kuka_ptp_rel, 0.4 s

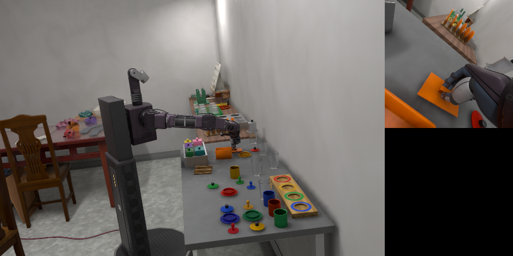R joints 82 41 -105 69 118 -36 -42, 598 -163 27, 2 3 -100, 59 80 3, 8, tips 12 28 105, 20 48 106, 6 49 105, -8 34 54, -18 33 49. Torso joints 624. Base. Camera -601 -1919 752, 45 86 -25, 87 -48 -11

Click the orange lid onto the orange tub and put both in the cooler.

PTP_REL {A1 10.09, A2 6.48, A3 -4.94, A4 12.11, A5 -2.10, A6 -1.23, A7 8.04}
GRIP(0.0)
SET_index({index_x -0.2, index_y -0.9, index_z 0.0})
SET_ring({ring_x 0.0, ring_y -0.1, ring_z -2.4})
SET_little({little_x 1.0, little_y 0.0, little_z -2.1})
